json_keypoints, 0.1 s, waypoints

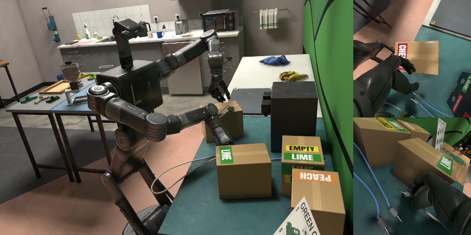R 522 73 84, 22 17 -96, 75 -66 6, 11, tips 15 33 124, 24 59 125, 6 60 125, -9 40 59, -21 39 54. L 366 295 253, 51 3 -86, 85 -21 49, 32, tips 15 -23 125, 24 -70 125, 6 -70 125, -10 -40 66, -21 -39 60. Base. Camera 1151 -979 857, -61 68 -42, 78 62 -13
{"right": {"points": [495.1, 52.8, 199.1, 510.1, 83.3, 82.9, 533.6, 62.7, 84.8], "thumb": [15.0, 33.2, 124.1], "index": [24.0, 58.8, 125.3], "middle": [6.1, 60.0, 125.1], "ring": [-9.4, 39.8, 59.0], "little": [-21.1, 39.5, 53.6]}, "left": {"points": [304.9, 290.8, 356.2, 387.8, 289.1, 265.6, 343.6, 300.1, 240.0], "thumb": [15.0, -22.9, 124.5], "index": [23.7, -70.1, 125.2], "middle": [6.0, -70.3, 125.1], "ring": [-9.9, -40.1, 65.8], "little": [-21.4, -39.1, 59.5]}, "base": [0.0, 0.0, 0.000]}

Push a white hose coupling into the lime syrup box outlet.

{"right": {"points": [511.2, 52.2, 274.5, 530.9, 78.3, 158.6, 545.7, 64.9, 159.8], "thumb": [17.3, 57.7, 114.5], "index": [21.6, 46.5, 120.6], "middle": [5.5, 49.2, 120.3], "ring": [-9.5, 40.4, 57.9], "little": [-20.7, 39.8, 52.4]}, "left": {"points": [305.1, 290.9, 356.5, 387.1, 289.3, 265.2, 343.3, 300.0, 240.2], "thumb": [14.6, -23.2, 124.2], "index": [23.6, -70.1, 125.2], "middle": [5.9, -70.3, 125.1], "ring": [-9.9, -40.0, 65.4], "little": [-20.7, -39.3, 59.0]}, "base": [0.2, -0.1, 0.001]}
